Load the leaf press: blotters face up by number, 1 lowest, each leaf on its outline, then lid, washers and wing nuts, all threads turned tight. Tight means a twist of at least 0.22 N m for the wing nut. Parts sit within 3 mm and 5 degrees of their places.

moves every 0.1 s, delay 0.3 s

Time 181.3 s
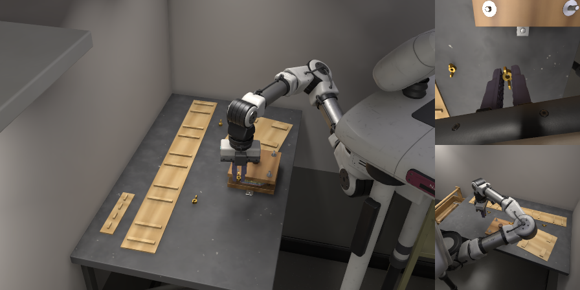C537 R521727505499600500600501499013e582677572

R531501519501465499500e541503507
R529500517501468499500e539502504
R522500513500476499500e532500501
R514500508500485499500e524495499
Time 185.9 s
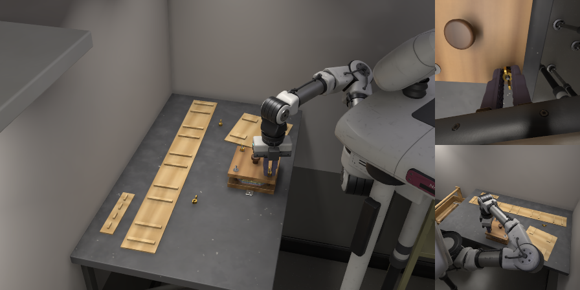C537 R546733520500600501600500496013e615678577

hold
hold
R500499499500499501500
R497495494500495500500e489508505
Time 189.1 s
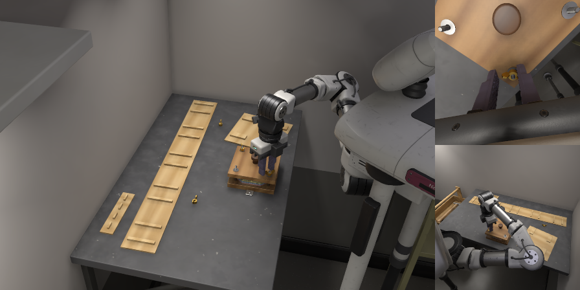C537 R543731520499600500579500562028e608690581

R486500492499491500500
R481500502499490500500e489496498
R480500512500490500500e496498499
R487500517500491501500e504504501
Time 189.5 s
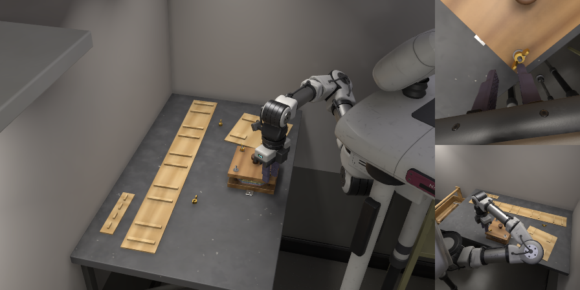C537 R544731512500600500568500573028e602689580

R497500516500490500500e513502502
R507500513500490500500e522494500
R514500509500491500500e523497500
R522500500501491500500
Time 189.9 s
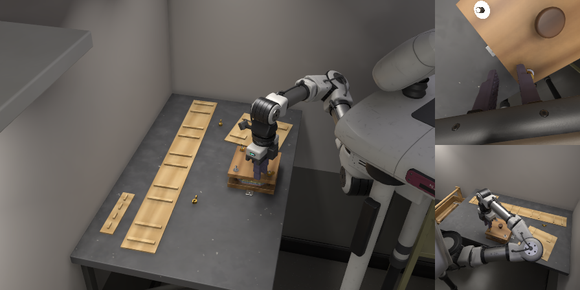C537 R538732516500600500558500582028e599689580

R525501491501490500500
R520501485500490499500
R509500484500490499500
R498500485500490500500
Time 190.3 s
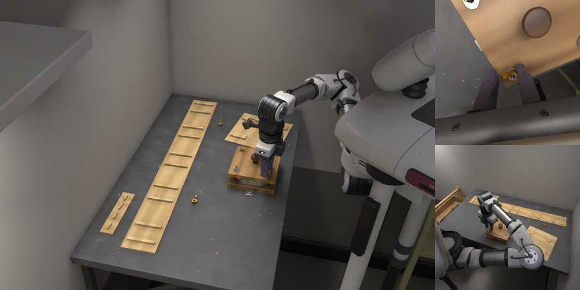C537 R545731518499600500544500590028e608689580

R491500487499490500500
R482500494499491500500
R477500502500491500500e482501499
R480500509500490500500e495496499
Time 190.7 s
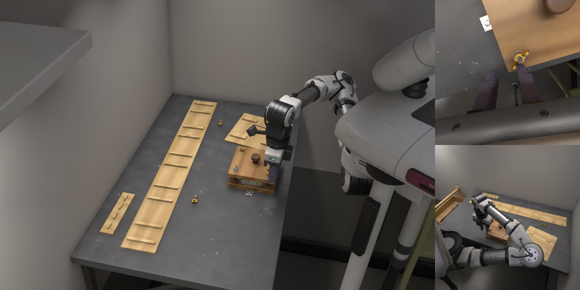C537 R548732512500600500530500595028e605690581

R491500514500490500500e510493499
R502500515500490501500e518499501
R509500514500490501500e520505502
R518501509500490500500e529497500
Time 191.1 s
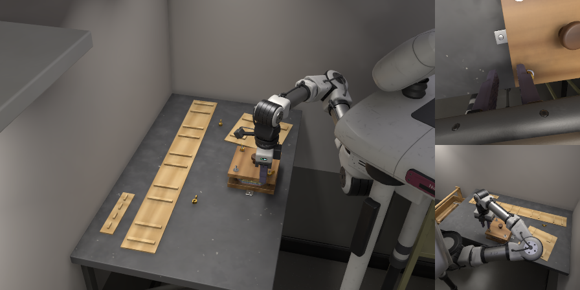C537 R540732514501600500516500599028e599689580

R524501504501491500500e530493498
R514503503501495499500e516497499
R497506504e500501501
R492505503
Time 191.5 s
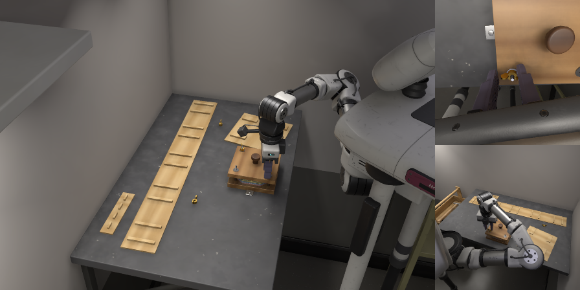C537 R545732518499600500501500600028e608689580

R496501501500500500500
R500500500
hold
R500500500500500500472
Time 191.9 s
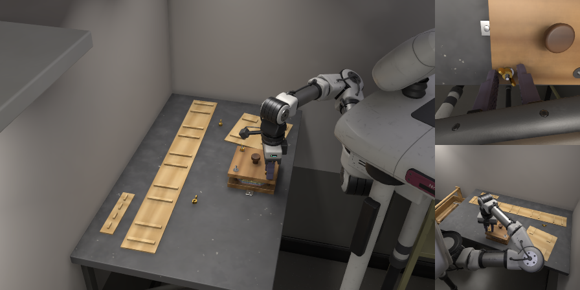C537 R545733519500600500499500600028e611688580

hold
hold
hold
hold
hold
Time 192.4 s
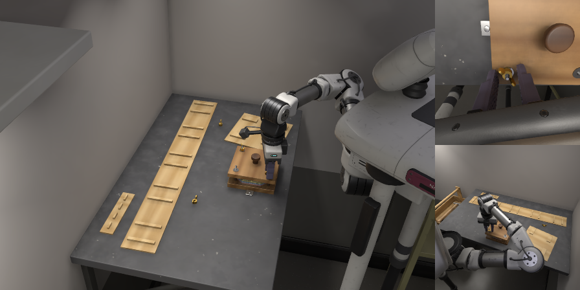C537 R545733519500600500498500600028e611688580

R500500500500503500500
R500500500500517500500
R500500500500532500500
R500500500500545500500
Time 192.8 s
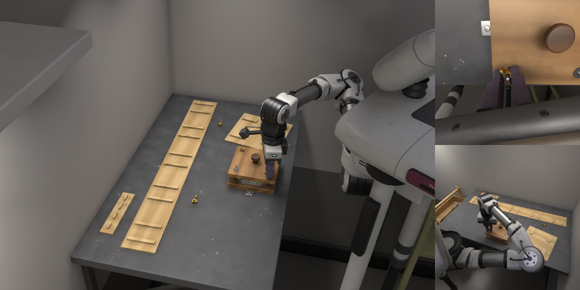C537 R545733519500600500499500600012e611688580

R500500500500551500500e510479492
R500500500500552500500e506486494
R500500500500549501500e501498498
R500500499501543501500e501498500
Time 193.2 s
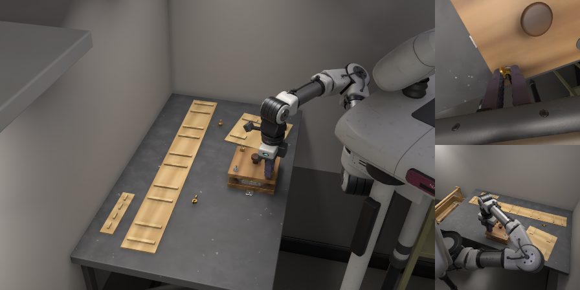C537 R545733519500600500549500587012e614682578

R500500499500536500500e500499500
R500500499500528500500e498503502
R499500499500520500500
R499500499500512501500
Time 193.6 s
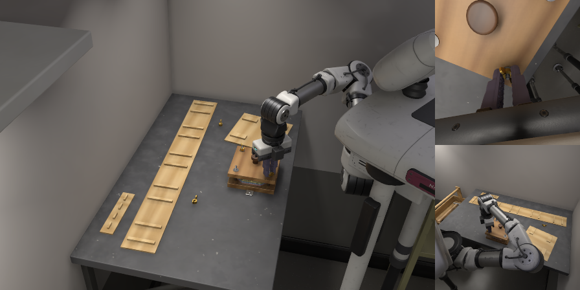C537 R545733520500600500593500538012e615679577

hold
hold
R500500500500500500500
hold
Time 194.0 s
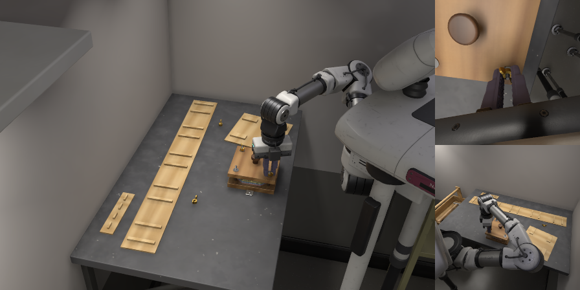C537 R546733520500600501599500514012e615678577

hold
hold
R500500500500500500513
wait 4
R500494499
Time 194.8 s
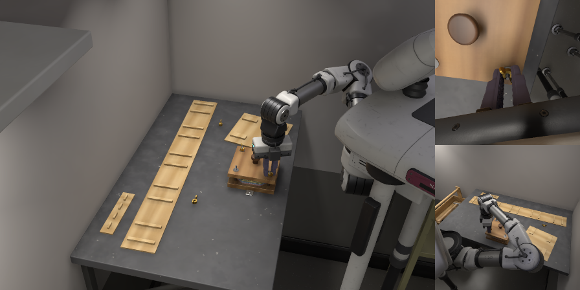C537 R546733520500600501599500515019e615678577

R499487499499501500500
R490484497500502501500
R479485494500503501500e471502502
R466492490500504500500e455504502
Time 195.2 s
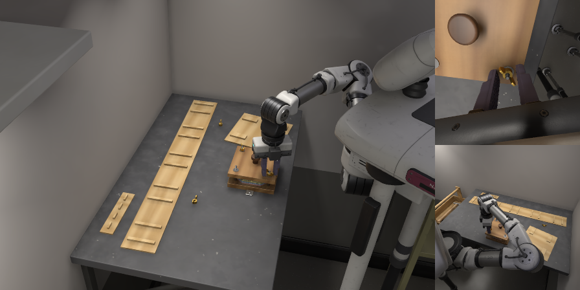C537 R546733520500600500599500515025e615678577

R456501488500505500500e449498496
R448508486500506500500e441506495
R443512484500507500500e437511492
R441515483500507500500e441506486
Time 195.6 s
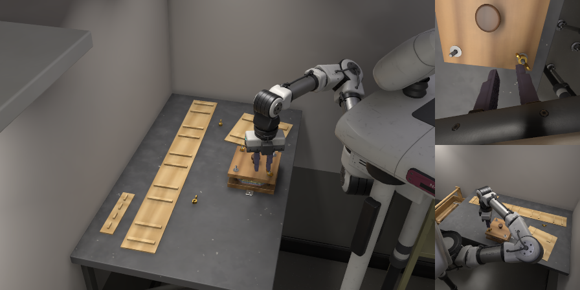C537 R537727517500600500599500510025e605677577

R440514483500507501500e446502481
R443513484500507501500e451503479
R447513485500506501500e456505478
R458511489500505501500e467505482
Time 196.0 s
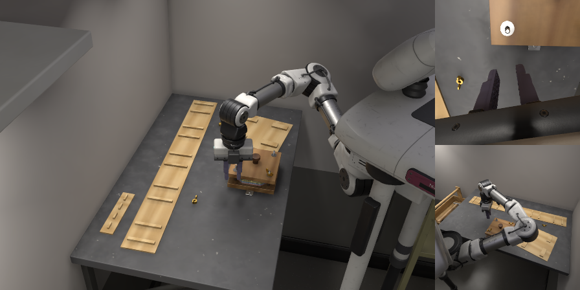C537 R514732511501600500600499501025e579679573

R471507492500503501500e479504488
R485503496
R495501499500501501500
hold
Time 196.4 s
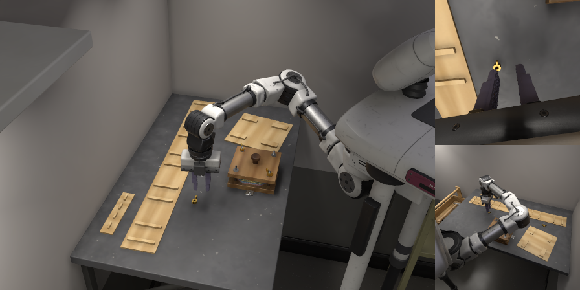C537 R494737505501600500600499492025e560681564

hold
R500508500500498500500
R500517500500497500500
R500522500
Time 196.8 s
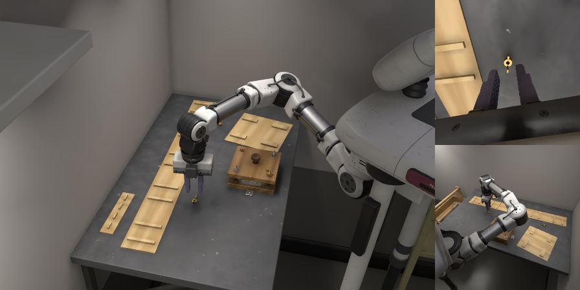C537 R488738503500600500599500490025e557682562

R500521500500498500500
R500517500
R501514500500500500475e500503501
R500507500
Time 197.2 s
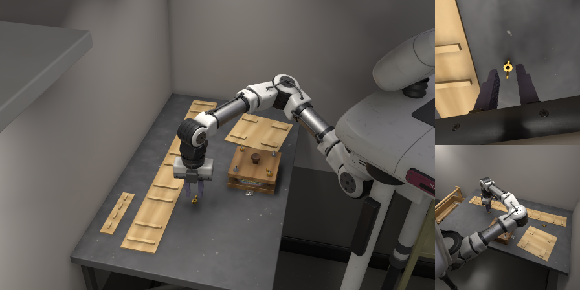C537 R488743503500600500600500492025e556685563

R500502501
hold
hold
hold
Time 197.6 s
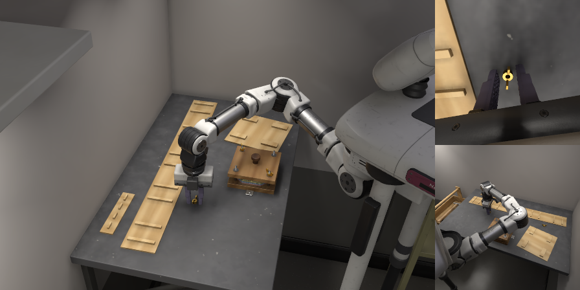C537 R488749503500600500600500493025e556687563

R501499500
R501489500
R501476500
R502459501500499500500
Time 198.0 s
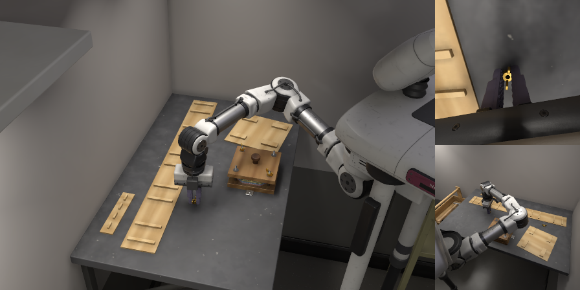C537 R488749504500600500600500493012e556687563

R504449502500498500500e509477497
R509453506500497500500e513477499
R515465509500496500500
R525482516500494500500
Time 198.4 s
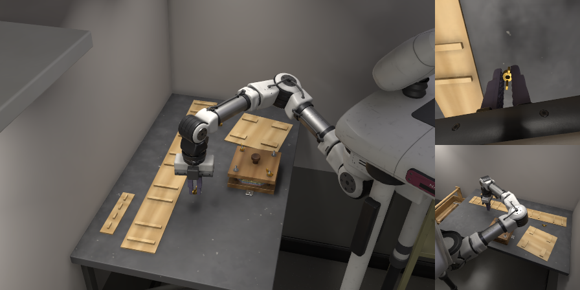C537 R489737504500600500600500494012e557683563

R535495524500490499500
R545501531500487499500e546508526
R552501535500486499500e555510527
R556500537500485499500e560515525
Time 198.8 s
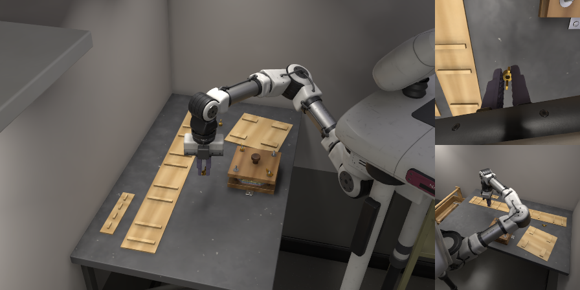C537 R497724509499600500600501502012e565676565

R556500537500485499500e562519521
R555501537500485499500e569509512
R555501536500484499500e574502504
R553500535500485499500e574498496
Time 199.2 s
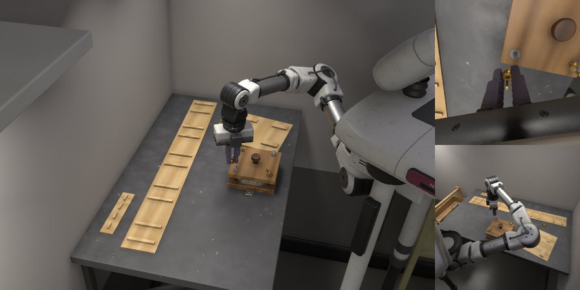C537 R519724524499600500597501523012e588681576

R548501532500487499500e569499491
R536501524500490499500e553496488
R524500515500493499500e533498491
R512500508
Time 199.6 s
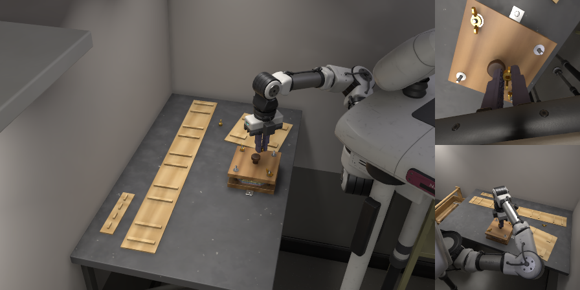C537 R540724537499600500591501542012e619684578

R504500504500499500500
hold
R500500500
hold
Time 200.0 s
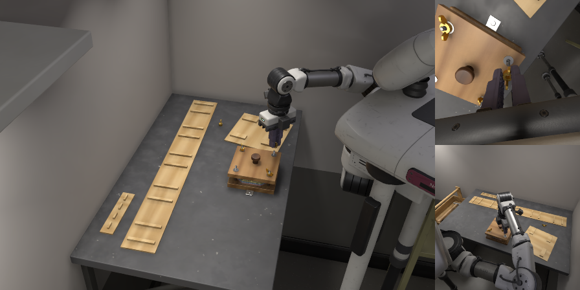C537 R551724545500600500586500552012e635684575

R500500500
hold
R500502501
R500505501
R500506500
R499506500
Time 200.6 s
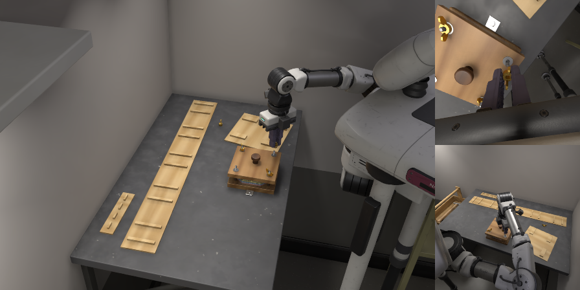C537 R551724545500600500586500552012e635684575

R499506501
R500506501
R500505500
R500505500
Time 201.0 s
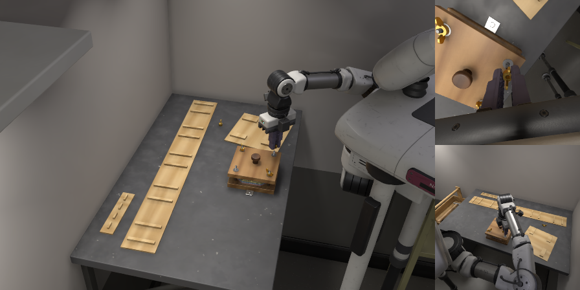C537 R551727545500600500586500552012e635685575

R500505500
R500505500
R500504500
R500503500
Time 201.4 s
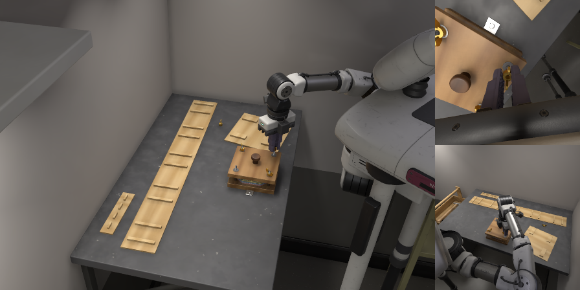C537 R551729546500600500586500552012e635687575

R500502500
R500502500
R500503500
R500504500
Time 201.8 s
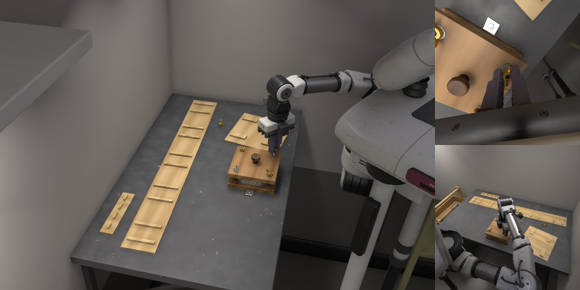C537 R551731546500600500586500552012e635688576

R500505500
R500506500
R500506500
hold
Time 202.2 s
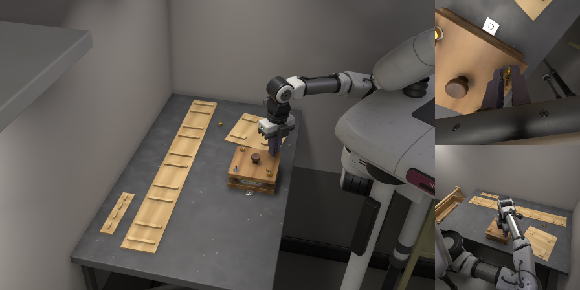C537 R551732546500600500586500552012e635688576

hold
R500500500
hold
hold
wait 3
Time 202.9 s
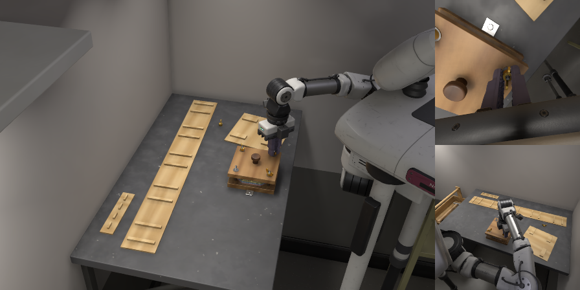C537 R551733546500600500586500552012e636689576

R500500500500518500500
R500500500501537500500
R500500500501548500500
R500500500500553500500e506472488
R499500500500555500500e503484493
R499500500500551500516
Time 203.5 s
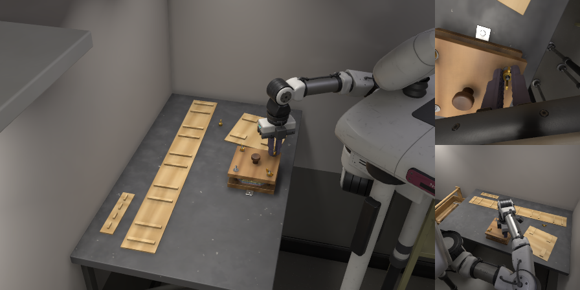C537 R551733546500600500598500519012e637686575

R499500500500532501500e501493496
R498500500500512501500
R499501500500502500500
R501500501
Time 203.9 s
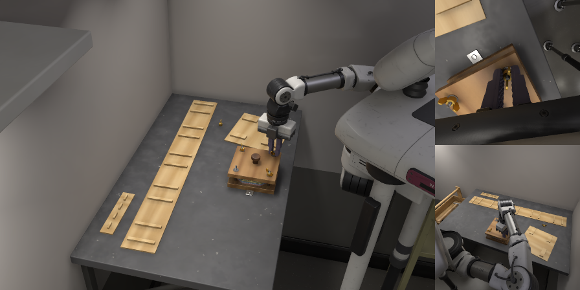C537 R552733546500600500585500447013e638677571

R506495503500496500500
R512491506500493500500
R516493506500492500500
R517498502500492500500
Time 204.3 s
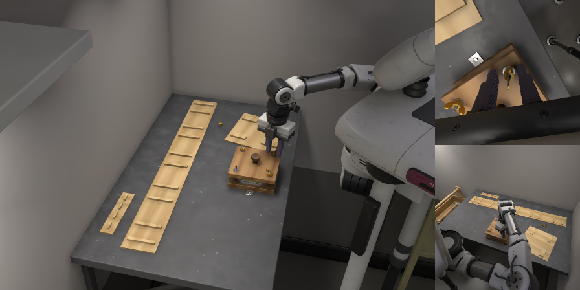C537 R551733546500600500582500443028e638677571

R514500495500492500500
R510501489500492500500
R502501481500492499500
R494500478500492499500
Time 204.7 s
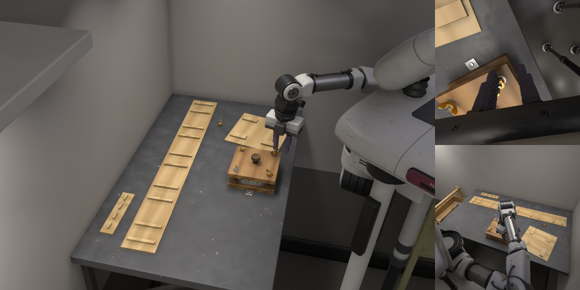C537 R558731547499600500589501454029e645680569

R487500482500491500500
R484500493500491500500
R485500504499492500500
R488500512499492500500
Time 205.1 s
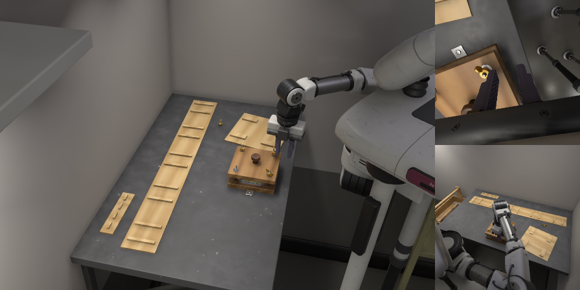C537 R558731540500600500594500465028e644680570

R495500521500492500500
R503500526500492500500
R510500522501493501500
R514501513501492501500
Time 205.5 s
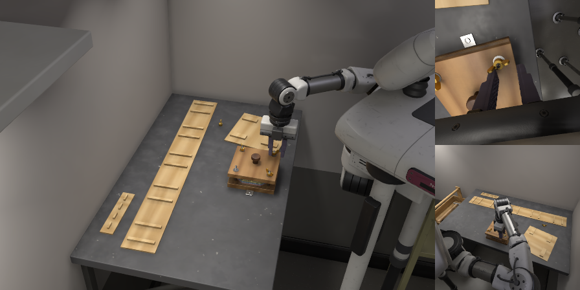C537 R553731542501600500597499477028e637681573

R515500502500492500500e516507495
R514500494500492499500e512502495
R510500484500492499500
R503501477500492499500
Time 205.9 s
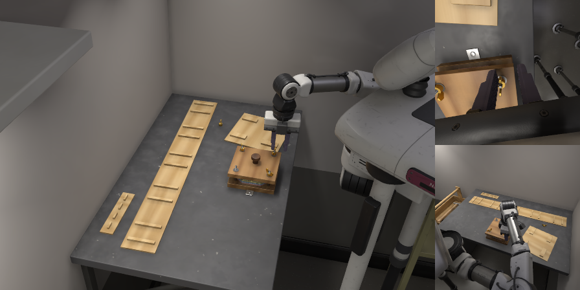C537 R556731549499600500599501489029e643687573

R494501479500492500500
R488500487500492500500
R485500497500492500500
R484500506500492500500
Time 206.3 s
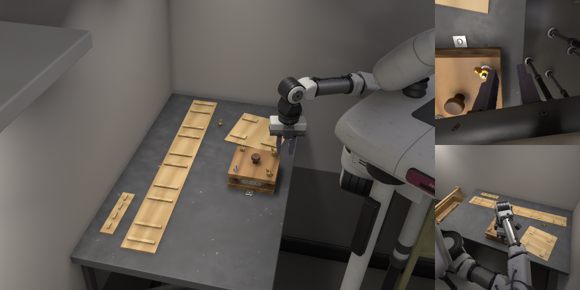C537 R559731543500600500600500500028e645687572

R487500517499492500500
R493500526499492501500
R501500525500492501500e512501496
R509500517501492500500e518489490
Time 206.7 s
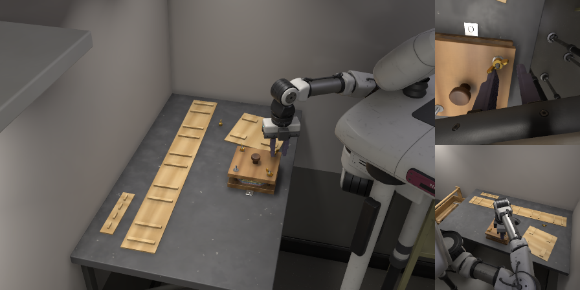C537 R554731543501600500599499512028e637686575

R514500507501492500500e518495491
R516500499500492500500e516504494
R515501488500492500500e511502495
R510500479500492500500e503500498
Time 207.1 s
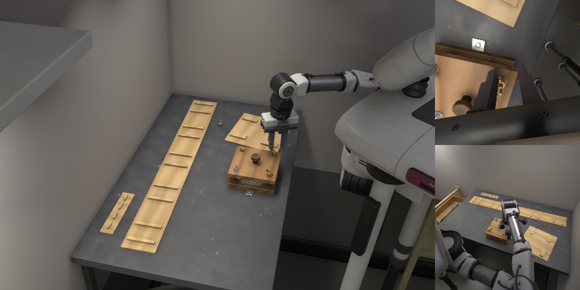C537 R555731551500600500597500524029e641687573

R502500478500492499500e493499503
R493500484500492499500
R487501493500492500500
R483501500499492500500
